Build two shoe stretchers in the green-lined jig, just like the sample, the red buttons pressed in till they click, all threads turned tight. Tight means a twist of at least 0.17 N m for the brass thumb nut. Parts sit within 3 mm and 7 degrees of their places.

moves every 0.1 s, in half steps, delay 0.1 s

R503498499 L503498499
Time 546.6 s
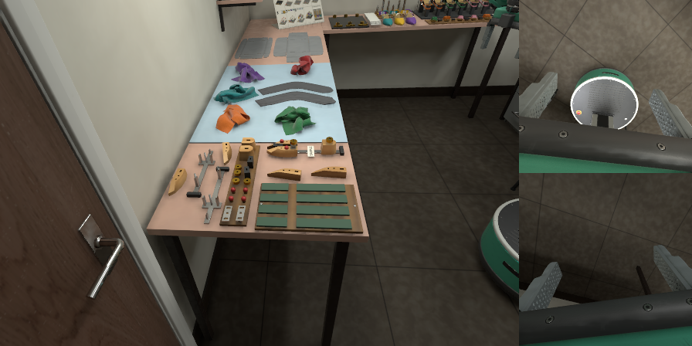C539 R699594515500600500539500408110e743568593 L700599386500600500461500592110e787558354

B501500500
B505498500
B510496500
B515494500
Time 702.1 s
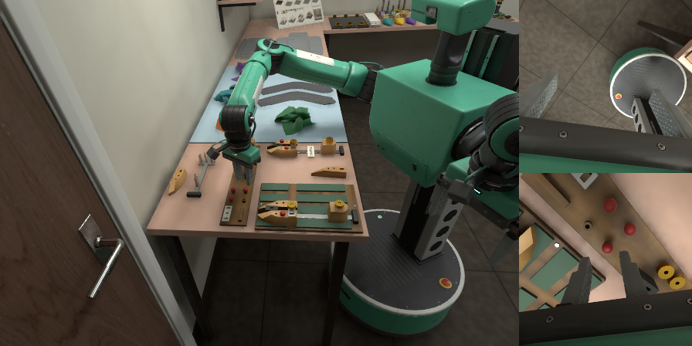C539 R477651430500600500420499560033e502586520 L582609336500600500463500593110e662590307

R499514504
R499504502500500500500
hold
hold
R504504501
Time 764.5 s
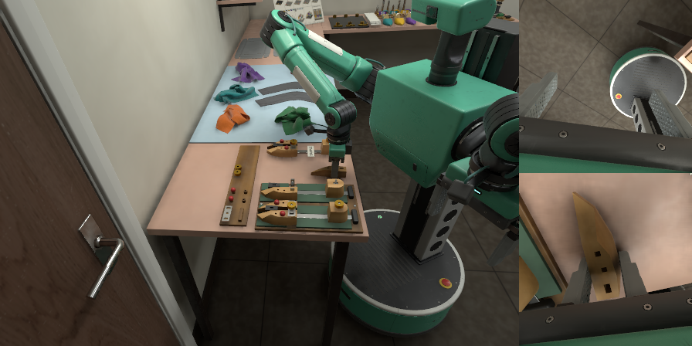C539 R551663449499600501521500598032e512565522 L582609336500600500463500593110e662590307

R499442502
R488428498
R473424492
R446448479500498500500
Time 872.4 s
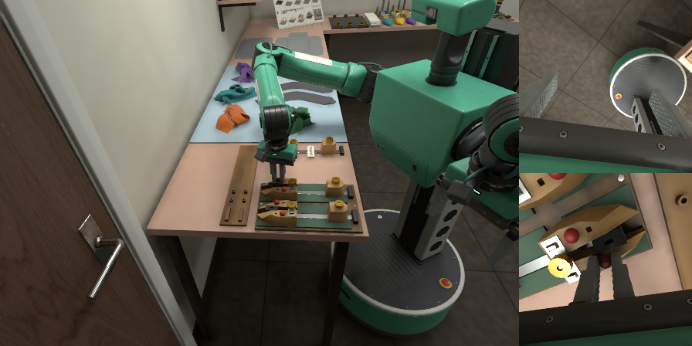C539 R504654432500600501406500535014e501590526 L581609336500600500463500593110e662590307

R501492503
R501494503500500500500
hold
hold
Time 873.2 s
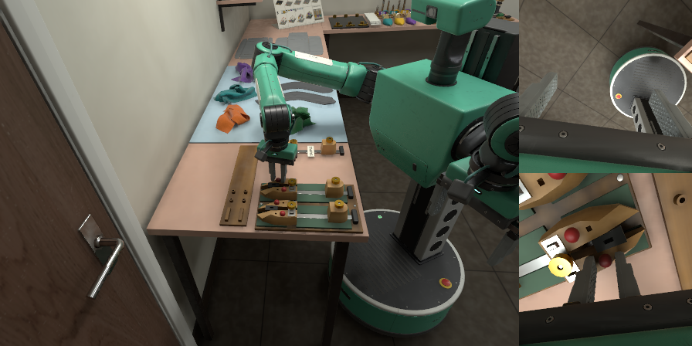C539 R504654432499600501406499535024e501590526 L582609336500600500463500593110e662590307

hold
hold
hold
R501490503
R501476503
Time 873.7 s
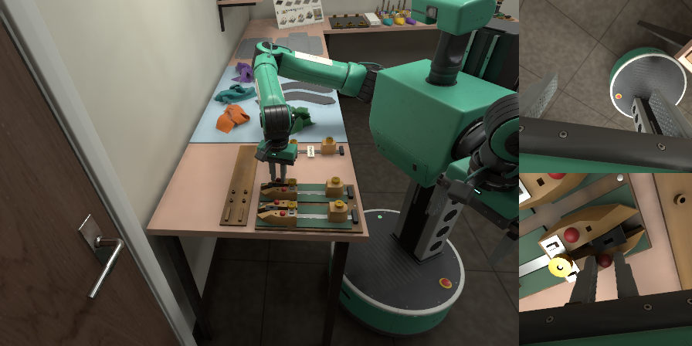C539 R504654432500600501406499535020e501590526 L582609336500600500463500593110e662590307

R501454503
R500434506500500500540
R501418517498500499540
R501410532500500500537
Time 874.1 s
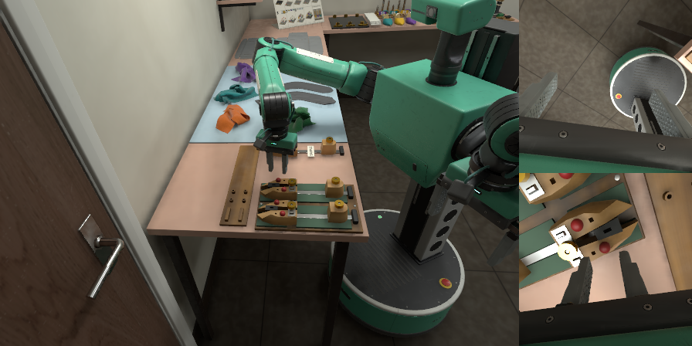C539 R504643433500600501406499535043e503586526 L582609336500600500463500593110e662590307

R502418555e519466548
R503432576e522474570
R505450585
R504464581
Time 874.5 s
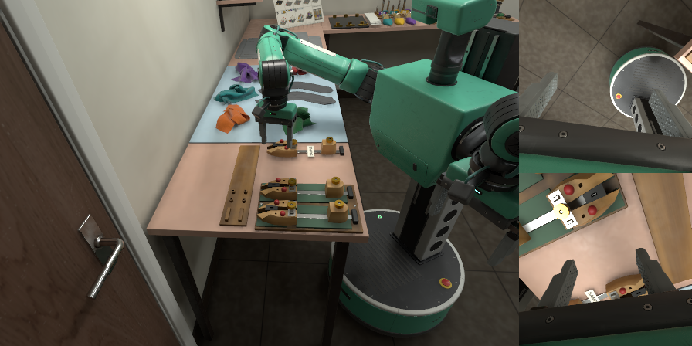C539 R505626446500600501406499535070e507579537 L582609336500600500463500593110e662590307

R502476561
R503484539
R503492518
hold
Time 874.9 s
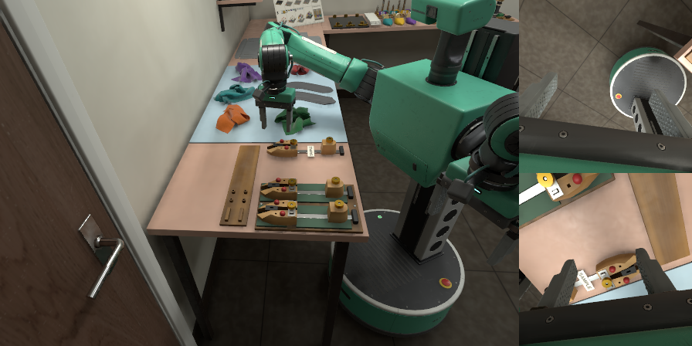C539 R505621457500600501406500535070e510579549 L582609336500600500463500593110e662590307

hold
hold
hold
hold
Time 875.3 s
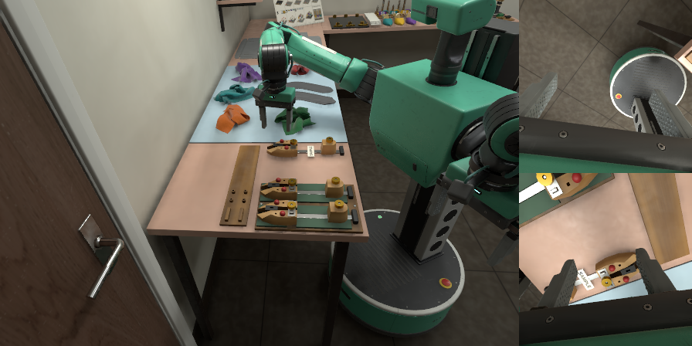C539 R505621457500600501406500535070e511579550 L582609336500600500463500593110e662590307

hold
hold
hold
hold
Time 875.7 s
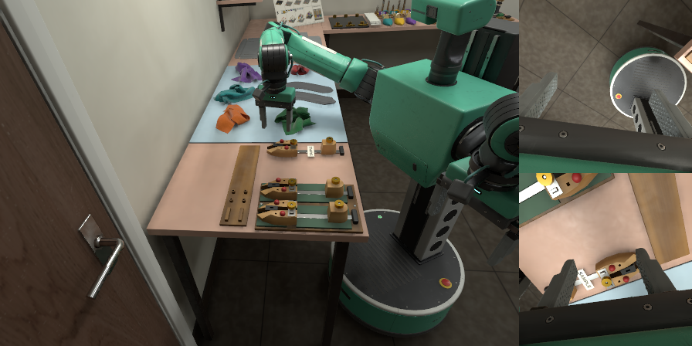C539 R505621457500600501406500535070e511579550 L582609336500600500463500593110e662590307

hold
hold
hold
hold
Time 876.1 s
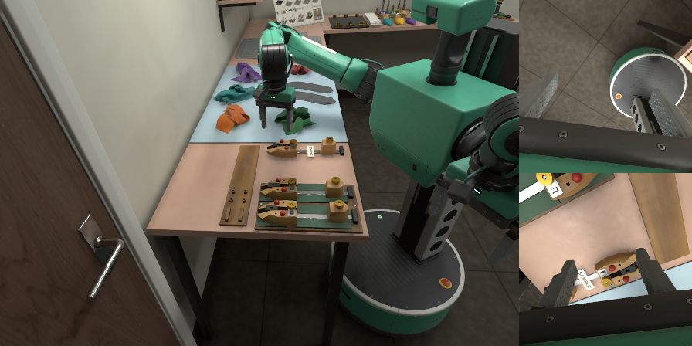C539 R505621457500600501406500535070e511579550 L582609336500600500463500593110e662590307

done
